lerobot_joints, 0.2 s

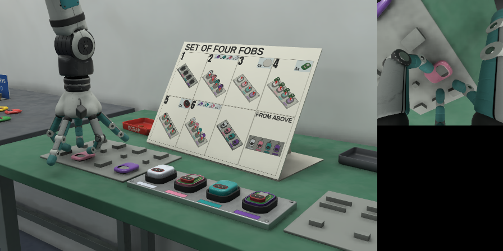R joints 14 43 122 4 15 -92, 463 -95 824, 1 2 -100, 27 96 2, 48, tips 0 -32 133, 111 -36 131, 19 26 133, -19 26 133, -112 -36 130. Torso joints 755. Base. Camera -388 -700 1138, 90 35 -24, 36 -93 -1
{"j1.pos": 13.9, "j2.pos": 42.6, "j3.pos": 122.1, "j4.pos": 3.9, "j5.pos": 15.1, "j6.pos": -91.7, "grip.pos": 30, "thumb_x.pos": 0.0, "thumb_y.pos": -31.8, "thumb_z.pos": 132.6, "index_x.pos": 111.5, "index_y.pos": -36.1, "index_z.pos": 130.5, "middle_x.pos": 18.6, "middle_y.pos": 25.6, "middle_z.pos": 132.8, "ring_x.pos": -18.9, "ring_y.pos": 26.0, "ring_z.pos": 132.9, "little_x.pos": -112.1, "little_y.pos": -36.4, "little_z.pos": 129.8, "t1.pos": 755.0, "forward.pos": 0.0, "left.pos": 0.0, "turn_left.pos": 0.0}

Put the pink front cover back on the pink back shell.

{"j1.pos": 14.0, "j2.pos": 42.7, "j3.pos": 122.1, "j4.pos": 4.2, "j5.pos": 15.0, "j6.pos": -92.1, "grip.pos": 30, "thumb_x.pos": 0.0, "thumb_y.pos": -31.8, "thumb_z.pos": 132.6, "index_x.pos": 113.3, "index_y.pos": -36.8, "index_z.pos": 129.5, "middle_x.pos": 18.1, "middle_y.pos": 24.8, "middle_z.pos": 132.8, "ring_x.pos": -19.0, "ring_y.pos": 25.9, "ring_z.pos": 132.9, "little_x.pos": -113.9, "little_y.pos": -37.1, "little_z.pos": 128.0, "t1.pos": 755.0, "forward.pos": -0.2, "left.pos": 0.0, "turn_left.pos": 0.0}
